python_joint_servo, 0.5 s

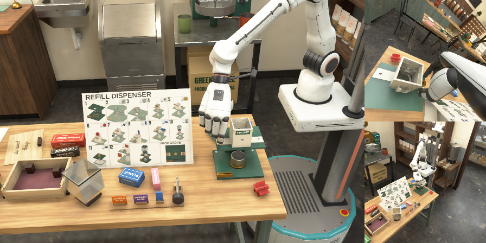R joints -25 16 105 -124 -49 115, 539 346 159, -1 0 -100, 27 96 -1, 25, tips 21 34 177, 22 99 178, 9 62 105, -14 57 94, -30 55 85. Torso joints 531. Base. Camera 705 1273 940, -2 -80 -61, -100 5 -3
arm.servo_j([-0.428, 0.287, 1.826, -2.164, -0.854, 2.001])
arm.gripper.move(0.025)
arm.move_thumb(0.021, 0.034, 0.177)
arm.move_index(0.022, 0.099, 0.178)
arm.move_middle(0.009, 0.062, 0.105)
arm.move_ring(-0.014, 0.057, 0.094)
arm.move_little(-0.030, 0.055, 0.085)
torso.move(0.531)
base.move(0.000, 0.000, 0.000)

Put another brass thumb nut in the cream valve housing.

arm.servo_j([-0.421, 0.215, 1.724, -2.228, -1.007, 2.205])
arm.move_index(0.021, 0.099, 0.178)
arm.move_middle(0.009, 0.062, 0.106)
arm.move_little(-0.030, 0.055, 0.084)
